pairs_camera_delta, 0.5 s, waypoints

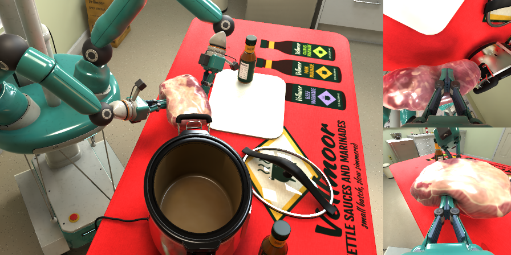R -92 -78 1258, 75 -17 65, 60 58 -54, 0. L 42 -116 1288, -28 95 15, 46 27 -85, 0. Camera 970, 3 -71 -70

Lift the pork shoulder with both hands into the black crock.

R: position x=+9 y=-17 z=-9 rotation rx=+0.6 ry=+1.1 rz=-1.4 grip=+1 | L: position x=-12 y=-6 z=-13 rotation rx=-0.7 ry=-0.9 rz=+2.1 grip=+1
